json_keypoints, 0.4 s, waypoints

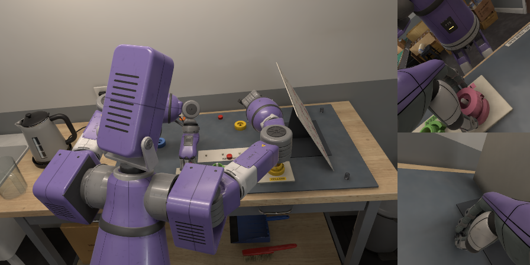R 705 -281 40, 1 0 -100, 77 -64 1, 8, tips 15 33 125, 24 55 126, 6 57 126, -10 40 66. L 387 -11 64, 0 0 -100, 99 13 0, 58, tips 16 -10 125, 24 -83 125, 6 -82 125, -10 -42 61. Base. Camera -382 -394 855, 74 31 -59, 30 -95 -12
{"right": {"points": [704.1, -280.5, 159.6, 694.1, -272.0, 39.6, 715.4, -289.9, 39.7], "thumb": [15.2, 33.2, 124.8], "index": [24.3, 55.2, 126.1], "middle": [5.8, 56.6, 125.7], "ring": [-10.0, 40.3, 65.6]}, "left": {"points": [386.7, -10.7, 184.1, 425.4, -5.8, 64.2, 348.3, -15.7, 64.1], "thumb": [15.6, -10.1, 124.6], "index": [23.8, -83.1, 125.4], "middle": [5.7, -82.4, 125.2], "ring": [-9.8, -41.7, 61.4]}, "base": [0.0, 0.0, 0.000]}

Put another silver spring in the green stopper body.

{"right": {"points": [699.1, -277.8, 180.6, 692.2, -271.8, 60.5, 707.5, -284.6, 60.7], "thumb": [16.0, 40.0, 123.4], "index": [23.1, 52.7, 124.6], "middle": [5.8, 54.1, 124.2], "ring": [-10.0, 40.4, 61.3]}, "left": {"points": [388.1, -9.3, 207.2, 424.5, -4.4, 87.3, 351.9, -14.4, 87.2], "thumb": [15.2, -12.9, 124.7], "index": [23.8, -80.1, 125.4], "middle": [6.7, -79.4, 125.2], "ring": [-9.8, -40.2, 65.9]}}
